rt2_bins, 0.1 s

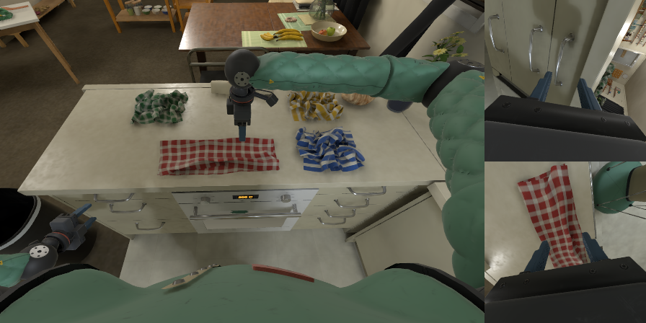R 589 1 1106, 0 0 -100, -100 0 0, 64. L 389 567 872, 84 1 -54, 54 1 84, 50. Base. Head 0 55. Camera 128 3 1583, 57 0 -82, 0 -100 0

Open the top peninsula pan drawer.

0 128 128 128 128 128 128 107 128 127 120 128 118 129 139 128 128 128 128 128
